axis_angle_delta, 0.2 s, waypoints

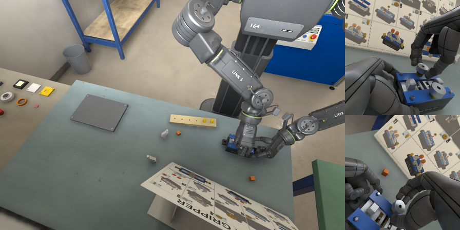R 536 -3 64, -1 -1 -100, 100 7 -1, 24, tips 12 20 104, 20 57 105, 5 57 105, -8 36 47, -18 35 42. L 511 34 30, 0 -85 -53, -100 0 0, 35, tips 13 -8 104, 13 -72 106, 5 -37 52, -8 -36 47, -18 -36 43. Base. Camera 855 -163 677, -52 -17 -84, -30 95 -1

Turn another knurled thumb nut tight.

right position: -0.1 0.0 0.1; rotation: 0.02 -0.01 1.00 31.8; gripper: 2.6; thumb: 0.1 -0.1 0.1; index: 0.0 0.2 0.0; middle: 0.0 0.0 0.0; ring: 0.0 -0.2 0.4; little: 0.0 -0.2 0.4
left position: 0.0 0.0 0.0; rotation: -0.46 0.86 -0.23 0.1; gripper: 2.0; thumb: 0.1 -1.8 -0.2; index: 0.1 2.0 -0.2; middle: 0.0 0.0 0.0; ring: 0.0 0.0 0.0; little: 0.1 0.1 0.0
base: 0.0 0.0 0.0
